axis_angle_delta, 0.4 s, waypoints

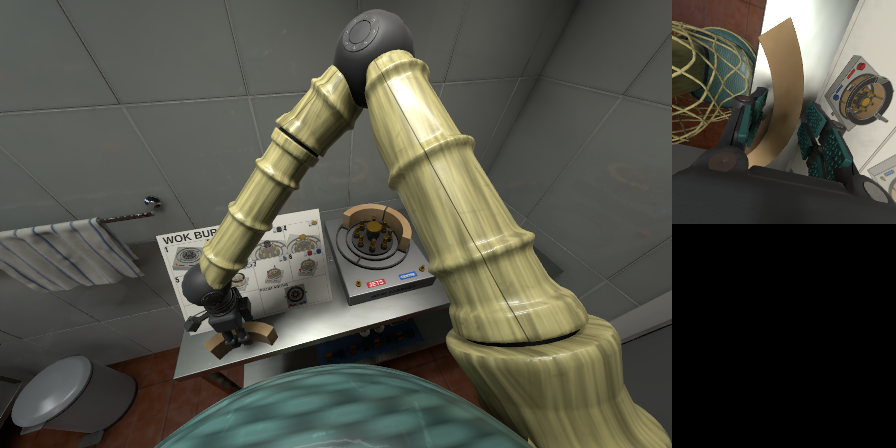R 410 200 58, 0 0 -100, 100 10 0, 51. Base. Camera 132 -13 680, 72 -11 -69, -16 -99 0

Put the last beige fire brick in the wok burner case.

gripper: 1.3
base: 0.0 0.0 0.0
